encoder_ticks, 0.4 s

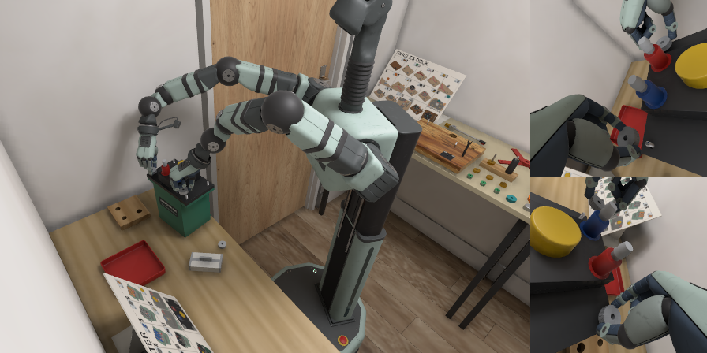R joints 111 12 2 49 -47 -46 -45, 630 -164 216, -1 0 -100, 30 95 -1, 13, tips 12 20 105, 13 56 106, 6 37 54, -9 36 48. L joints 130 -5 49 96 48 0 8, 537 -21 243, -1 0 -100, -100 2 1, 12, tips 13 -22 105, 13 -57 105, 6 -37 57, -8 -35 50. Torso joints 829. Base. Camera 522 793 974, -21 -73 -65, -97 23 6
3308,2186,2069,2611,1518,1528,1538,13,12,20,105,13,56,106,6,37,54,-9,36,48,3532,1991,2606,3135,2592,2051,2140,12,13,-22,105,13,-57,105,6,-37,57,-8,-35,50,829,0,0,2048

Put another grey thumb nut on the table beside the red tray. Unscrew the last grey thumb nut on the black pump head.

3307,2187,2069,2610,1519,1528,1539,12,12,20,105,13,56,106,6,37,55,-9,35,48,3531,1990,2606,3134,2592,2051,2140,0,14,-27,104,13,-53,104,6,-37,57,-8,-35,50,829,0,0,2048
